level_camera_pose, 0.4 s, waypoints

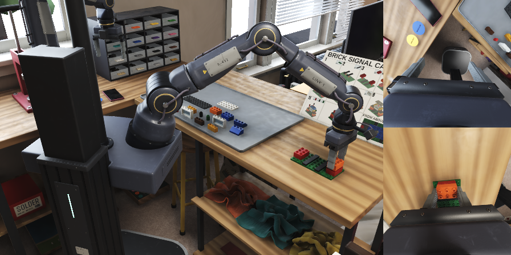R 454 653 939, -1 100 0, -78 -1 -63, 46. L -360 431 1465, 0 100 0, 96 0 -29, 110. Base. Camera 700, -1 48 88, 100 3 0
R613663485499600500422499437046 L410608616500600500596500471110 B500500500

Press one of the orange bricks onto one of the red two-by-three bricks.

R613668485499600500422499437037
